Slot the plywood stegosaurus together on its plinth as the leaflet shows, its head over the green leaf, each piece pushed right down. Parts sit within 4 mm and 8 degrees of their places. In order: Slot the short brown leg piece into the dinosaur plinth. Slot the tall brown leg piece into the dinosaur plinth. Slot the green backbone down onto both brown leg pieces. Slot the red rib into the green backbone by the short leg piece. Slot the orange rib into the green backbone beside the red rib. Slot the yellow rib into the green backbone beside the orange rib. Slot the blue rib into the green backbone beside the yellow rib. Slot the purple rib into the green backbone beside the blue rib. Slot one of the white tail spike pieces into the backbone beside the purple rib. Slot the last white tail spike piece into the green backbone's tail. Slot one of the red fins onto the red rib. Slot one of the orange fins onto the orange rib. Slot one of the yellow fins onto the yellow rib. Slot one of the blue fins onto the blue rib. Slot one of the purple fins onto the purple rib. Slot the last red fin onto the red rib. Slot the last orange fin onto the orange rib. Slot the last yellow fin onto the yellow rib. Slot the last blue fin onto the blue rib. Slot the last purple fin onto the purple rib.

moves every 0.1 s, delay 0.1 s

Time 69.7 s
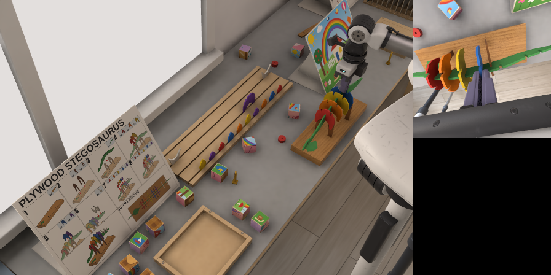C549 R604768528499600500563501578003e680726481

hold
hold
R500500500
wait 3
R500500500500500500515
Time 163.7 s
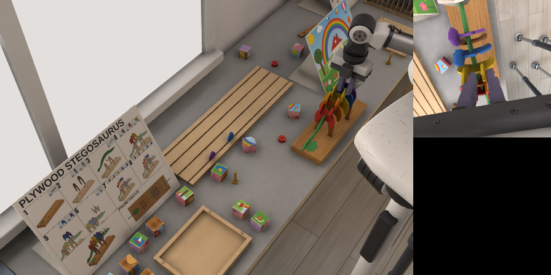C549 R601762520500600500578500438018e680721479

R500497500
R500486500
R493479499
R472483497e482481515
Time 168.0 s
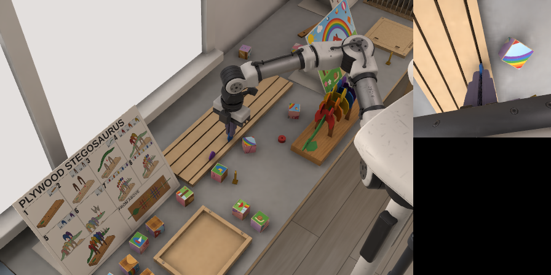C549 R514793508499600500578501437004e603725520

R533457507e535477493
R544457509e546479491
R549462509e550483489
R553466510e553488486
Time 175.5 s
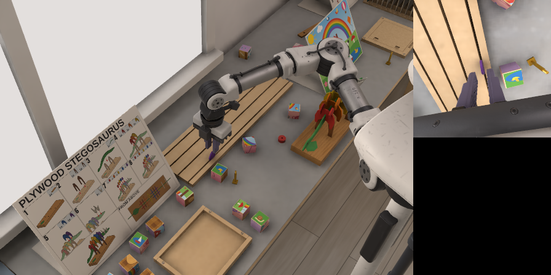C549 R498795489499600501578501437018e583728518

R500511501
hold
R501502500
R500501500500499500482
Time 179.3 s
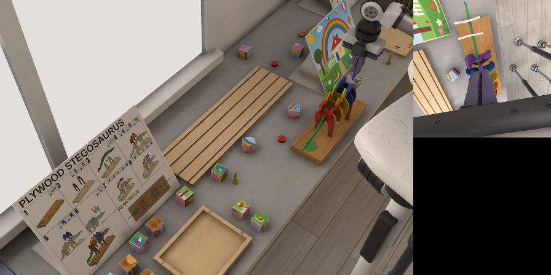C549 R612755533500600500578501438003e681718476

hold
hold
hold
hold
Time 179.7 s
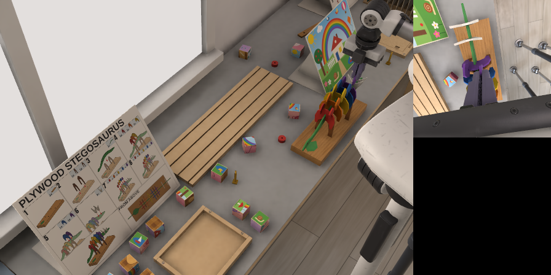C549 R612759533500600501578501438003e681719476

hold
R499502500
R499504500500500499500
R499506500
R499506500
R500506500
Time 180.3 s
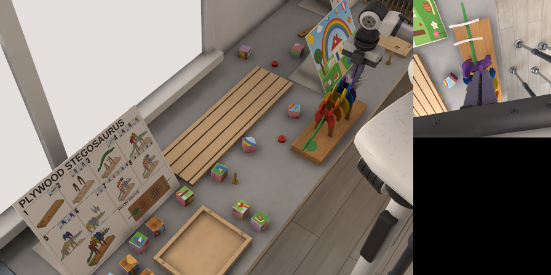C549 R612761533501600501578500438003e681720477

R500505500
R500506500
R500506500
R500506500
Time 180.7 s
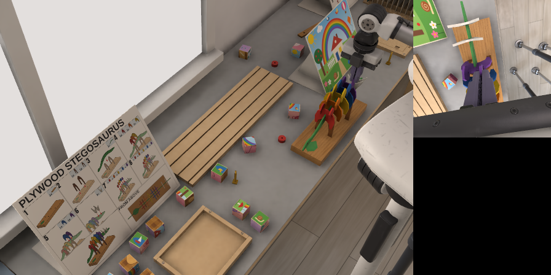C549 R612763533501600501578500438003e681721477

R500506500
R500506500
R500504500
hold
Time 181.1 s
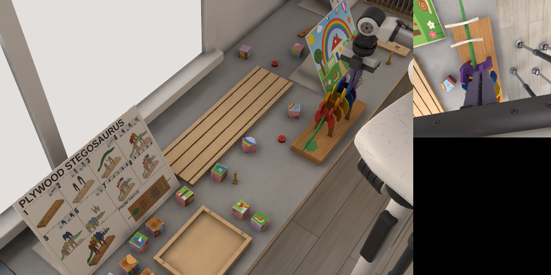C549 R612766533501600501578500438003e682722477

hold
R500500500500500500515
hold
hold
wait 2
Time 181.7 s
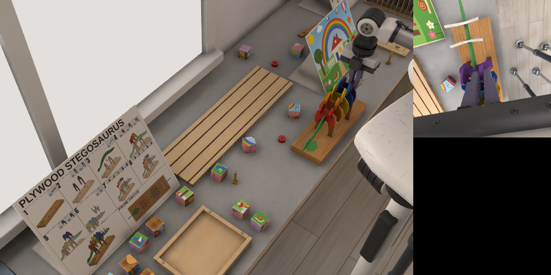C549 R612766533501600501578500438018e682722477

hold
R500499500
R500491500
R500479501e496488499
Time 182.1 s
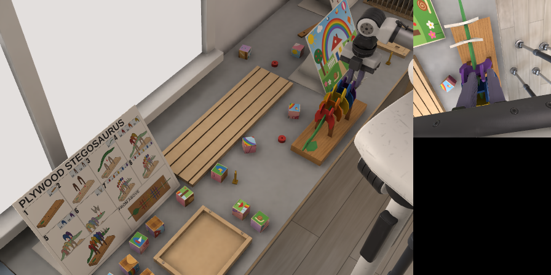C549 R612765533501600501578500438018e681722477

R496470512e489483507
R490467527500500500522e479482520
R486472534e476485525
R488482530
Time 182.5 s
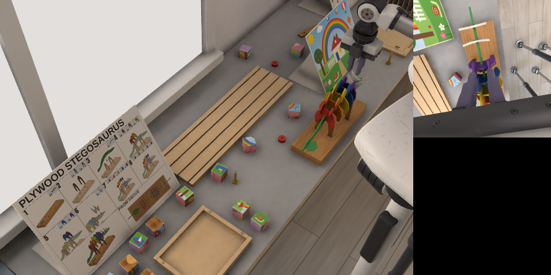C549 R609753540500600501578500438018e674715484

R492491519
hold
R500500501
hold
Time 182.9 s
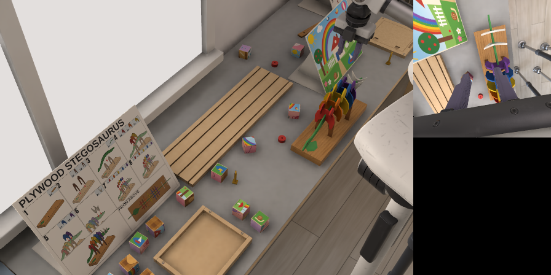C549 R606749547501600501578500438040e671714487

hold
hold
R500500500
hold
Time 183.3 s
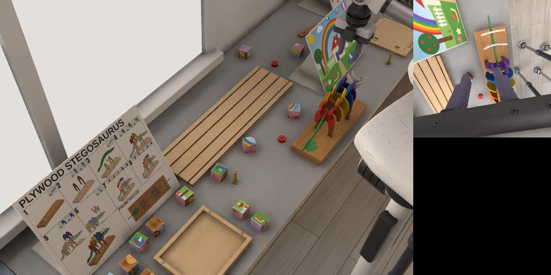C549 R606749547500600501578500438040e671714487

hold
hold
hold
hold
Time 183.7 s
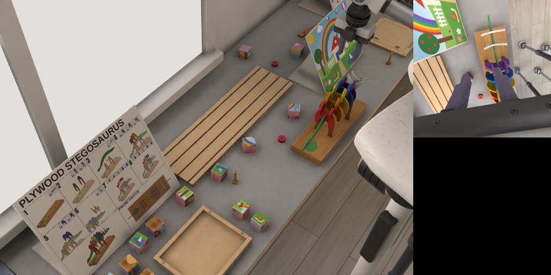C549 R606749547500600501578500438040e671714487

done
